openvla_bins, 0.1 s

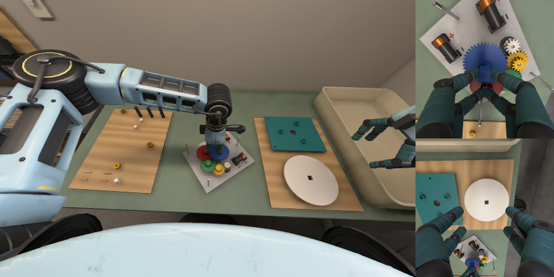R 424 29 353, 0 55 83, -4 83 -55, 64, tips 19 -40 131, 19 40 131, -19 40 131, -19 -40 131. L 24 32 523, 0 54 84, -3 84 -54, 10, tips 19 13 130, 19 -13 131, -19 -5 130, -19 5 130. Base. Camera 1350, 0 -55 -84

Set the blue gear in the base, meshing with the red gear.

128 128 128 128 128 128 147 128 128 128 128 128 128 128 128 128 128 128 128 128 128 128 128 128 128 0 128 132 129 128 122 130 128 122 130 128 134 130 128 128 128
